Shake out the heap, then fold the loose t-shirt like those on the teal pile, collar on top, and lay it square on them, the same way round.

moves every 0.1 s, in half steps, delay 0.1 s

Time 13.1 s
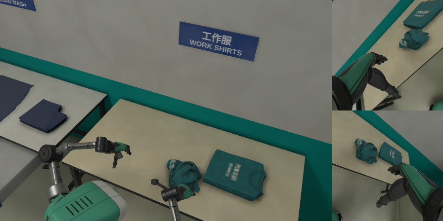C540 R522804445500600501560499580096t515488623i521606624m504606625r487607622l472604602e519779344 L446801504500600500440500420096t515512623i521394624m504394625r487393622l472396602e355789502

hold
B502501501
B506504503
L501500502 B511507506
B517511509
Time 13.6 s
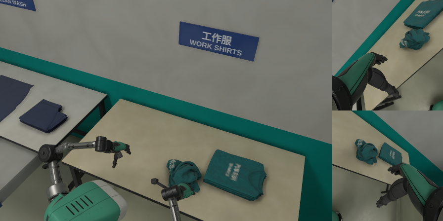C540 R522804447500600501560499580096t515488623i521606624m504606625r487607622l472604602e520779345 L445801505500600501440500420096t515512623i521394624m504394625r487393622l472396602e354789503

B523514512
B528517514
B532520516
B535523518
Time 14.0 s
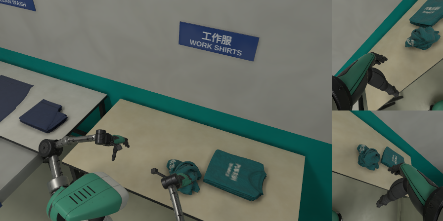C540 R521804464500600501557499582096t515488623i521606624m504606625r487607622l472604602e522779360 L442801519500600500443500418096t515512623i521394624m504394625r487393622l472396602e352789512

B538524520
B540525521
B541526522
B540526522
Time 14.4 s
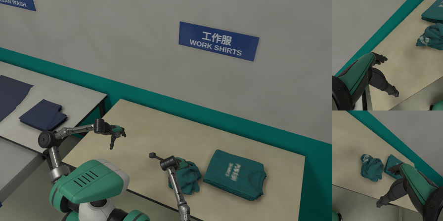C540 R517804490500600501552499585096t515488623i521606624m504606625r487607622l472604602e525779385 L436801540500600500448500415096t515512623i521394624m504394625r487393622l472396602e346789527

B540526521
B538525520
B536523519
B532520517
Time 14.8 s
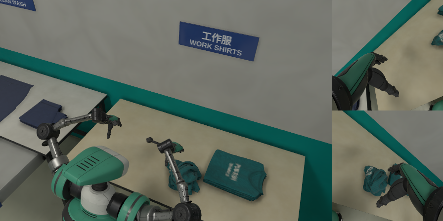C540 R512804516500600501547499589096t515488623i521606624m504606625r487607622l472604602e526779412 L427802561500600500453500411096t515512623i521394624m504394625r487393622l472396602e339789543

R501498496 B528517514
B523514512
B518511510
B513508507
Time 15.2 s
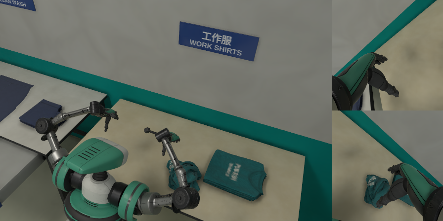C540 R508804533500600500543499590096t515488623i521606624m504606625r487607622l472604602e526779431 L422802575500600500457500410096t515512623i521394624m504394625r487393622l472396602e333789554

B507504503
hold
hold
hold
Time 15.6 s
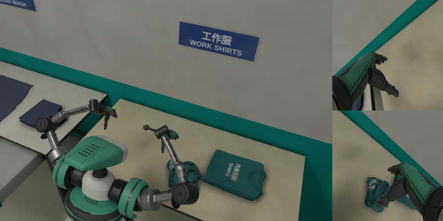C540 R507804537500600501542499591096t515488623i521606624m504606625r487607622l472604602e526779436 L420802578500600500458500409096t515512623i521394624m504394625r487393622l472396602e332789557

hold
hold
hold
hold
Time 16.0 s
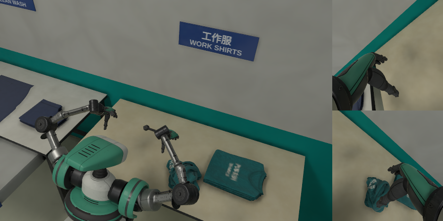C540 R507804537500600501542499591096t515488623i521606624m504606625r487607622l472604602e526779436 L420802578500600500458500409096t515512623i521394624m504394625r487393622l472396602e332789557

hold
R502500499
R510500497502502499500
R525498493504506501500
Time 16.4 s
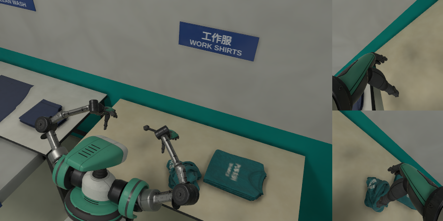C540 R507804536500600501542499591096t515488623i521606624m504606625r487607622l472604602e526779436 L420801577500600500458500409096t515512623i521394624m504394625r487393622l472396602e332789557

R542498488505510503500e507520479
R558502484507514502500e507526473
R569504481509516502500e510538470
R577512479509518504500e517550471
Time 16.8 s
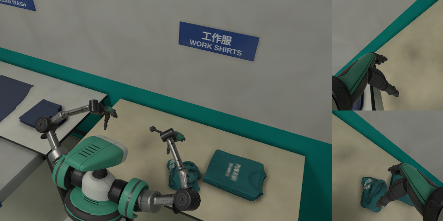C540 R517804534499600506550496587096t515488623i521606624m504606625r487607622l472604602e528783432 L420801577500600500458500409096t515512623i521394624m504394625r487393622l472396602e332789557

R580520480510518506500e520558474
R578530483510516506500e521566478
R573540486508514506500e521574486
R563550495506512507500e522578498
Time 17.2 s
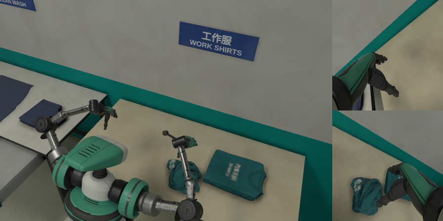C540 R534809530495599513560492580096t515488623i521606624m504606625r487607622l472604602e532796427 L420801577500600500458500409096t515512623i521394624m504394625r487393622l472396602e332789557

R550556509506508507500e524580512
R532558525504504505500e525576524
R514558538502498501500e523568539
R497558549500494500500e523566554
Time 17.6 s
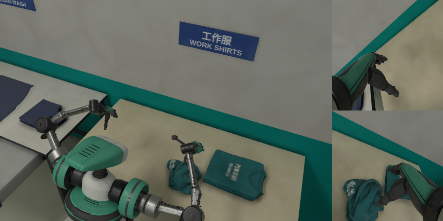C540 R543821533491598517564492576096t515488623i521606624m504606625r487607622l472604602e537813429 L421801577500600500458500409096t515512623i521394624m504394625r487393622l472396602e332789557

R481550559501490496500e519554561
R465538568500486492500e517540568
R456534566499486490500e513532569
R451522565501486487500e508520568
